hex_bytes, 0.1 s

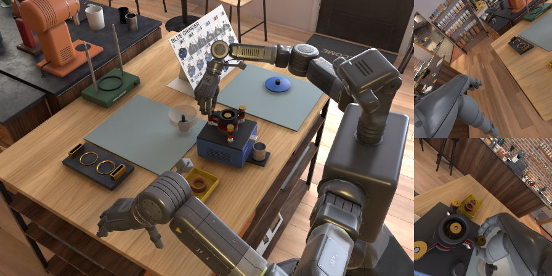R -9 955 1194, 0 100 -1, -48 -1 -88, 29, tips 15 25 124, 24 69 125, 6 69 125, -10 40 66, -22 39 60. L -171 734 497, 0 100 0, 90 0 -44, 96, tips 15 12 123, 21 -106 124, 4 -106 125, -13 -107 122, -28 -104 102. Base. Camera 1142, -2 68 73, 100 2 0

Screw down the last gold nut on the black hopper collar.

8077FC7F88078007F8B3F8008008008008008008008008008008008008008008008048067FC800800800000800800800800800800800800800800800800800800800800800800
